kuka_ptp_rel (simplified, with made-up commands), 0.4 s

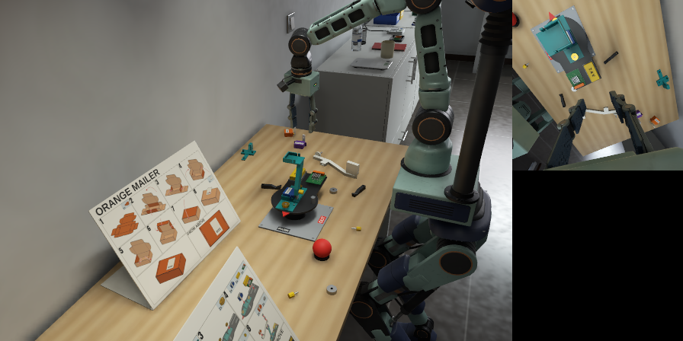R joints 0 6 7 112 -8 62 -69, 430 13 252, 1 -11 -99, 98 -17 3, 56. Torso joints 287. Base. Camera -34 1288 865, 39 -77 -50, -90 -43 -4

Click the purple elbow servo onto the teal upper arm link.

PTP_REL {A1 11.89, A2 10.11, A3 -4.53, A4 -6.54, A5 6.95, A6 -3.30, A7 -31.74}
